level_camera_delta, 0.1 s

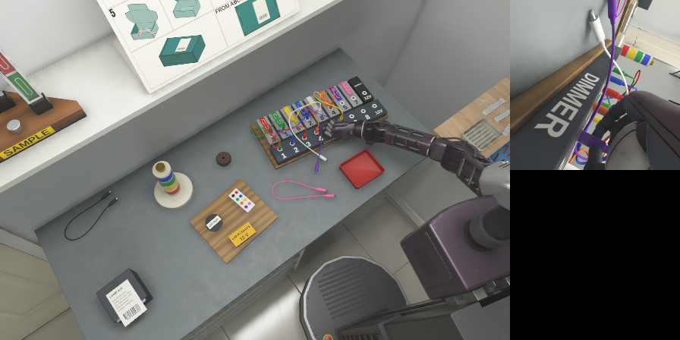R 251 1198 751, -49 37 79, -85 -1 -52, 0, tips 12 31 89, 15 48 91, 6 38 53, -9 36 47, -19 35 42. Base. Camera 1261, -2 91 42, 100 2 0

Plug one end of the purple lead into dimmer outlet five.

R500500501500500499500t501499500i500499500m500500500r500500500l501499501 B500500500
